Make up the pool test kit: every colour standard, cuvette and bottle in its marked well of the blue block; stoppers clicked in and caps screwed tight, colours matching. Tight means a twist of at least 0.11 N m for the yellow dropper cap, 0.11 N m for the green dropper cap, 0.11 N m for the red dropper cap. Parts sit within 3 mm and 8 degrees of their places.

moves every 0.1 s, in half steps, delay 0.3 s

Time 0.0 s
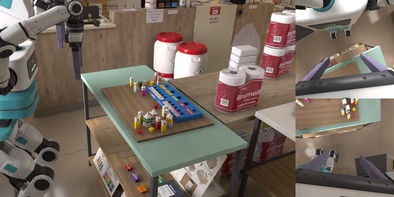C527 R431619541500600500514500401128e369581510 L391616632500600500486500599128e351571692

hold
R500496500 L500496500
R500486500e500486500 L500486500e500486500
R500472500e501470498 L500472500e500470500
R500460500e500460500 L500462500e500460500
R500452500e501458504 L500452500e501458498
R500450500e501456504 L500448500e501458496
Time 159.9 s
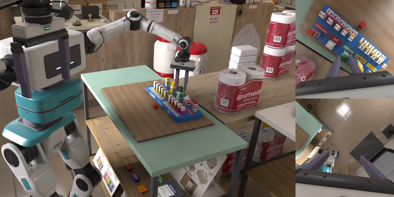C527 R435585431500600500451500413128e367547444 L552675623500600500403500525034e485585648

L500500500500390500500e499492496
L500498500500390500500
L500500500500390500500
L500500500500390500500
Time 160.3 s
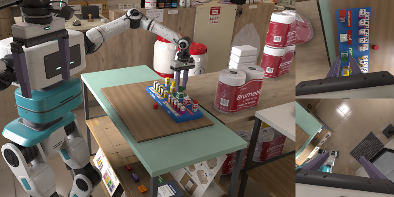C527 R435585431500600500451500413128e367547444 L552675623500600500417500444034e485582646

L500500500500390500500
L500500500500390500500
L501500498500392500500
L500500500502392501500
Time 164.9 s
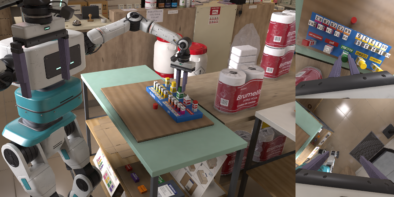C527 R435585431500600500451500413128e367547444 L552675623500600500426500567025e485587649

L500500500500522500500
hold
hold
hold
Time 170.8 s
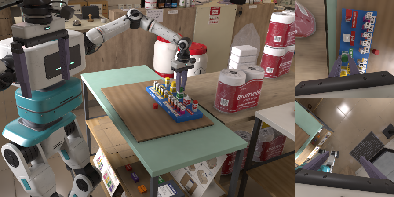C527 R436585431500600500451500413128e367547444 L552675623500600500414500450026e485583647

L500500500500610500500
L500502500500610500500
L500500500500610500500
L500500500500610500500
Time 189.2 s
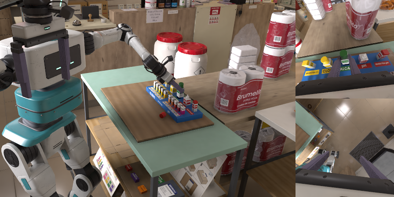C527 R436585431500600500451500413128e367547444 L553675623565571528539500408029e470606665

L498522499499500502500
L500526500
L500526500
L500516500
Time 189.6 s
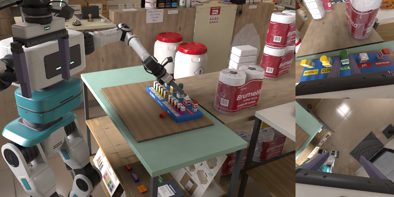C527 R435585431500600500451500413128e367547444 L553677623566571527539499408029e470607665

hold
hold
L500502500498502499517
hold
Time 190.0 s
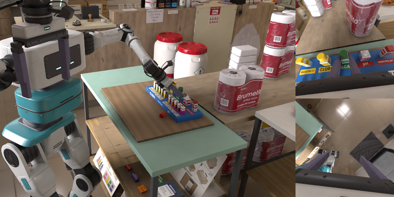C527 R435585431500600500451500413128e367547444 L553682624565571527539499408029e471607664

L500502500500500500500
hold
hold
hold
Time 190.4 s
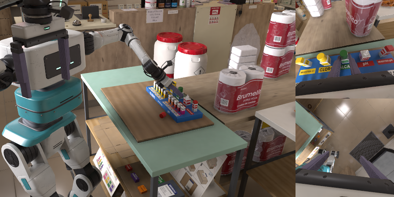C527 R435585431500600500451500413128e367547444 L553682624566571526539498408030e471607665

L500494500
L500466500
L500434500
L500406500
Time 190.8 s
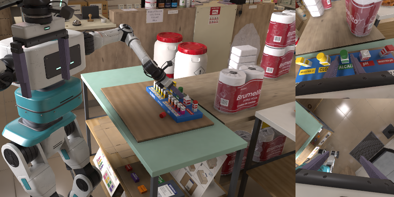C527 R435585431500600500451500413128e367547444 L553683624565571527539499408046e471607664

L496396494499498502500
L479428465499486502500
Re500500500 L460476430502474501500e580472444
L450520409503468499500
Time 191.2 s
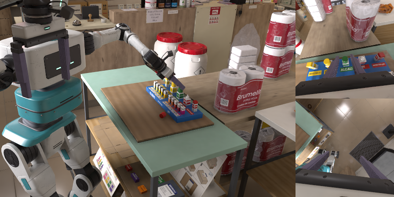C527 R435585431500600500451500413128e367547444 L553669623566571526539498408046e467606667

L448542409503464499500
L443558407502464501500
L443558407500466500500
L444558409500468500500e565522362
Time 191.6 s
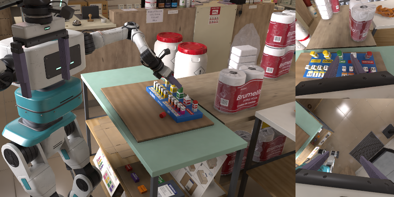C527 R435585431500600500451500413128e367547444 L543663608559571539556499417046e481601656

L450556416499470502500e547524370
L461546432499480502500e529514398
L472536454499490502500e515504431
L487520478
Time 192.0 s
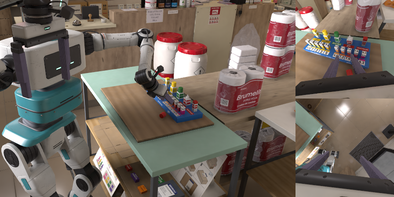C527 R436585431500600500451500413128e367547444 L531676588547570553575499434046e500603626

L496506492
L501500498498500499500
hold
hold
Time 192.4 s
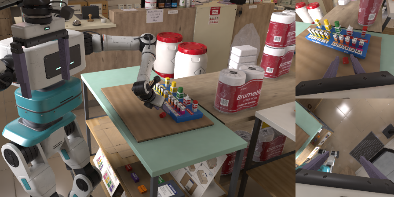C527 R435585431500600500451500413128e367547444 L526682579542570557580500440046e504605610

L500516500500498500500
L499530502499496502500
L499532502
L502526501
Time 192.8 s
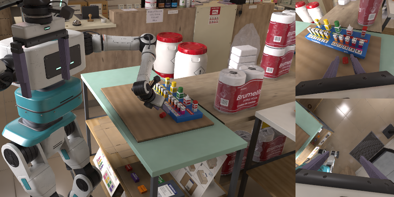C527 R435585431500600500451500413128e367547444 L526683579542571557580499440046e504605610

L500518500
L500512500500500500471
L500506500
L500502500
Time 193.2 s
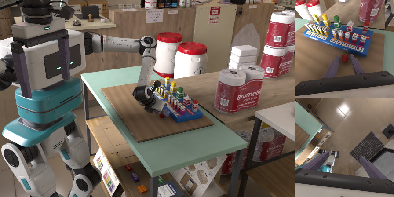C527 R435585431500600500451500413128e367547444 L526689579541571557581500442046e504609609

hold
hold
hold
L500498500
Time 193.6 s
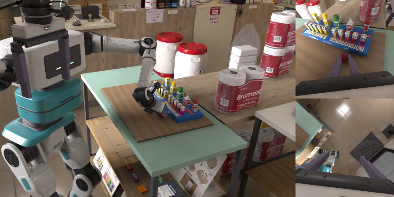C527 R435585431500600500451500413128e367547444 L526690579541571557581500442025e504610608

L500490500
L500478500498498499500
L498476499489490507500
L496480501477482517500
L495484502466476522500
L495486502458472521500
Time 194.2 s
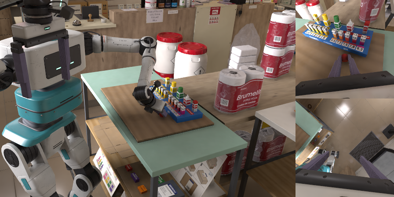C527 R435585431500600500451500413128e367547444 L526688579541571557582499442025e504608609

L494488500452468521500
L494490500448466521500
L494494500443464517500
L491496501439462514500
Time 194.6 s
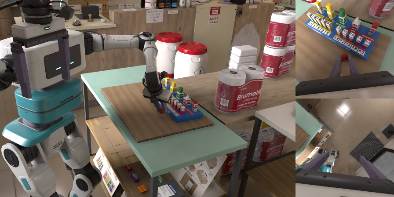C527 R435585431500600500451500413128e367547444 L525684580520588543590500457025e501605623

L491500501437462509500
L494502500437464505500
L492508499440464501500
L492510499441466498500
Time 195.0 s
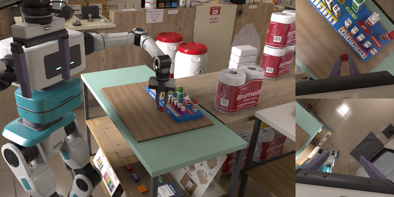C527 R436585431500600500451500413128e367547443 L523682580500600504599500484025e491606644

L494512498445468493500
L494516500450470490500
L494518500459474489500
L496518501467480490500e461500520
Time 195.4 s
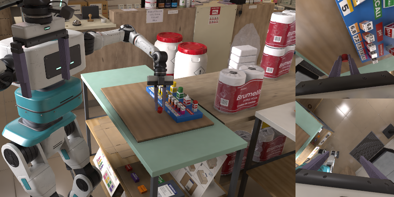C527 R435585431500600500451500413128e367547443 L522684579505591459599500512025e472607664

Re499498502 L498518499481488495500
L500518500
L500516500
L498514499
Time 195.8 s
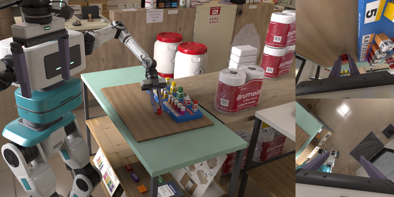C527 R435585431500600500451500413128e368547444 L521687579522573435595500532025e459605671

L500506500
hold
hold
L500500500500500500515
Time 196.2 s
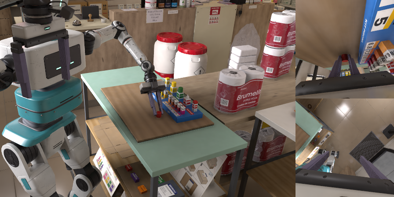C527 R436585431500600500451500413128e367547444 L521690580523571433594501533025e460605671

hold
hold
hold
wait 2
L500496500e497504503
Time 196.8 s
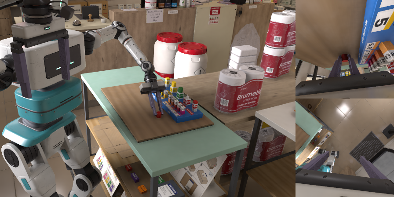C527 R435585431500600500451500413128e367547444 L521691580523571433594501533026e460605671

L500472500e486500508
L498452499504506501500e484496509
L493466502524528504500e518502492
L487492506548550509500
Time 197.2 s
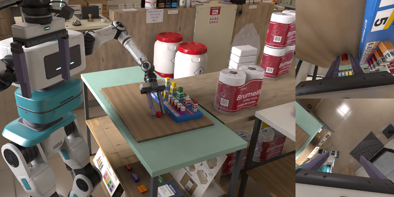C527 R436585431500600500451500413128e367547444 L521690580523571433594501533040e459605671

L490504509561560507500
L495504513564564500500
L500502513563564491500
L505500510561560486500
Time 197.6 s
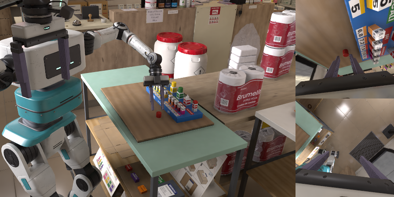C527 R435585431500600500451500413128e367547444 L519684580504586449600500508040e463605669

L510500495545546487500e567494433
L512500479525528490500
L508500484512512496500
hold
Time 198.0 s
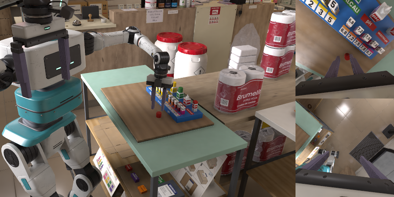C527 R435585431500600500451500413128e367547444 L519684583497600492593499463040e482607655

hold
hold
hold
hold
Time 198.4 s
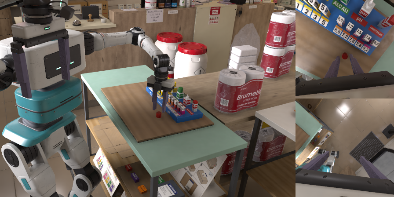C527 R435585431500600500451500413128e367547444 L521684580500600500589500455040e489606647

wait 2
L498524499
L498542499
L501536498
L503520499498502499477
L500508500
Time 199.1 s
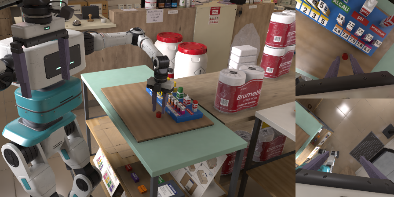C527 R435585431500600500451500413128e367547444 L520688580499600500589501455040e489607647

hold
hold
L502494501500496500500
L506468502500486500500
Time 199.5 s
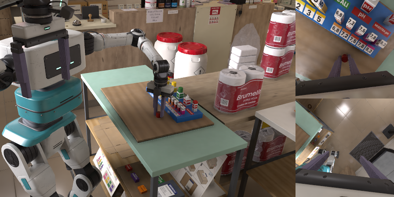C527 R435585431500600500451500413128e367547444 L521691580500600499589500454025e489608647

L512438507500472500492
L532418522500450500500
L557414538502434501500
L580432550502426501500
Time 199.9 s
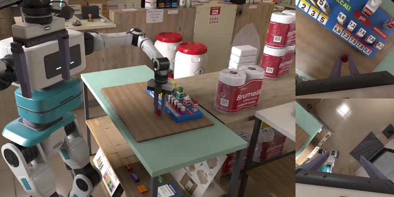C527 R436585431500600500451500413128e367547444 L521687580500600499592500461025e489608647

L595456560500424500500
L602472565500426500500
L602482565503428499500e519486471
L589492558503438499500
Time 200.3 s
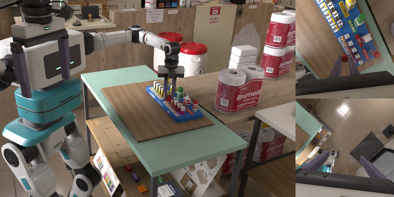C527 R435585431500600500451500413128e367547444 L536670589499600499599501511025e488604648

L573500546503452497500
L541512528503472497500
L514518509
L502512501
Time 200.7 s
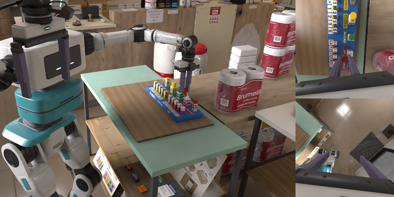C527 R436585431500600500451500413128e367547444 L556667603498600499581502559025e492602643

hold
hold
L502512501
L502520501
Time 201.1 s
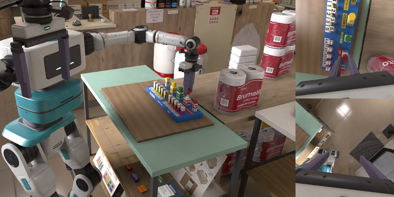C527 R435585431500600500451500413128e367547444 L560669605500600500576500565025e493603640

L501522498
L501518498
L500512500
L500508500498506499500
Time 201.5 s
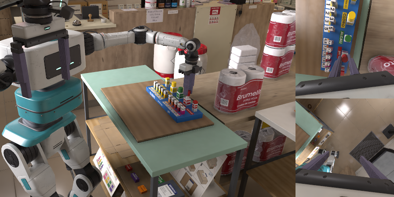C527 R436585431500600500451500413128e368547444 L560672605500600500576500565025e494603640

L500504500498548499500
L500504500500592500500
L500504500500612500500
L500504500500616500500
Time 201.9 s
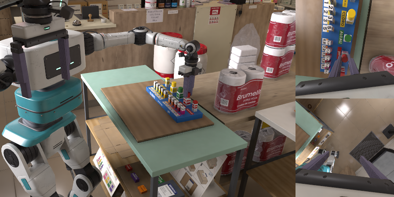C527 R435585431500600500451500413128e368547444 L560674605500600499580500559025e493604640

L500504500500616500500
L500504500500616500500
L500504500500618500500e502498501
L500504500500618500500
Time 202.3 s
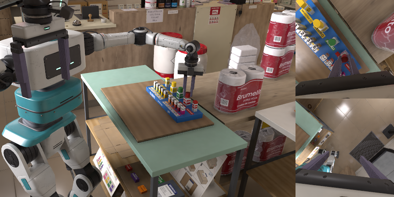C527 R435585431500600500451500413128e368547444 L560674605500600500598500480025e494605640

L500504500498616499500
L500504500500616500500
L500504500500616500500
L500504500500616500500
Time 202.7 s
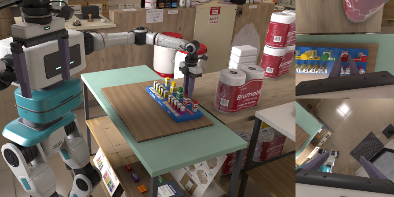C527 R435585431500600500451500413128e367547444 L560674605500600500546500411025e494605640

L500504500500616500500e502496501
L500504500500616500500
L500504500499616502500
L500504500499616502500
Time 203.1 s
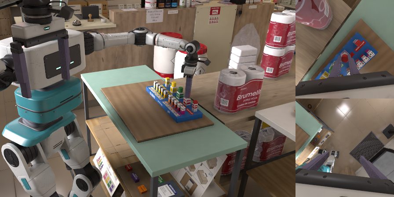C527 R435585431500600500451500413128e367547444 L560674605500600500461500408025e494605640

L500504500498616499500
L500504500498616499500
L500504500500614500500
L500504500500614500500
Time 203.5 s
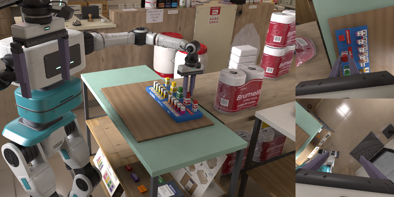C527 R435585431500600500451500413128e367546444 L560674605500600500404500472025e494605640

L500504500500616500500e502496501
L500504500500616500500
L500504500500616500500
L500504500500616500500
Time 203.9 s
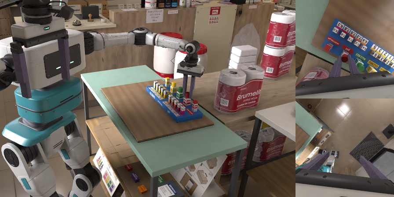C527 R435585431500600500451500413128e367546444 L560674605500600500417500556025e493606640

L500504500500616500500
L500504500500608500510
L500504500500566500500
L500504500500524500500
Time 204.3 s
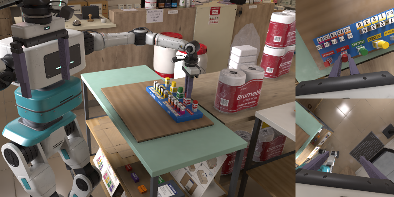C527 R435585431500600500451500413128e367546444 L560674605500600500491500600025e493605640

hold
hold
hold
hold
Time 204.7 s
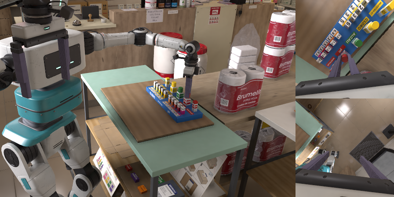C527 R435585431500600500451500413128e367546444 L560675605500600500532500595035e493606640

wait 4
L502498501
hold
L501500498
hold
hold
